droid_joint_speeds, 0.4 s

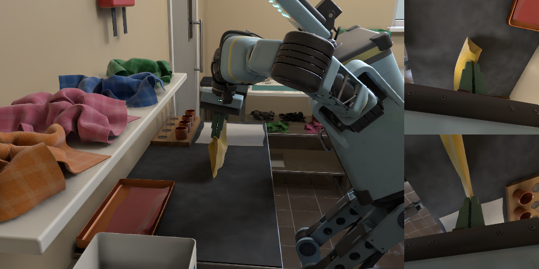R joints 136 6 -88 101 -82 91 7, 425 49 141, 17 -1 -99, 99 -4 17, 2. L joints -17 130 59 124 107 -76 -26, 435 229 140, 16 0 -99, 99 -4 16, 2. Torso joints 388. Base. Camera 325 1212 498, 14 -93 -34, -99 -15 -1

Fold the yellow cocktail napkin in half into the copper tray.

[0.15, -0.07, -0.06, 0.04, -0.23, 0.01, 0.22, 0.95, 0.07, -0.10, 0.00, 0.07, -0.31, 0.13, -0.05, 1.00, -0.002, 0.000, 0.000, 0.000]
